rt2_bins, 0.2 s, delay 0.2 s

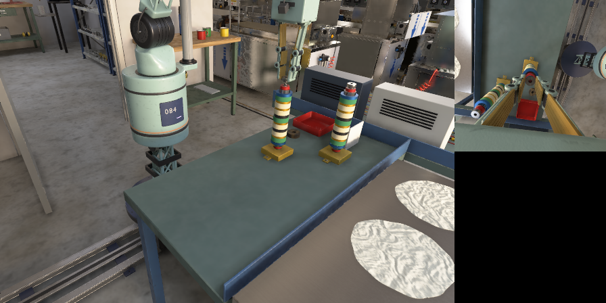R 651 144 321, 0 0 -100, -100 -4 0, 29. Camera 1252 -669 609, -63 58 -52, 67 74 2

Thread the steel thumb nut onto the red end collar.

0 128 128 126 128 128 128 226
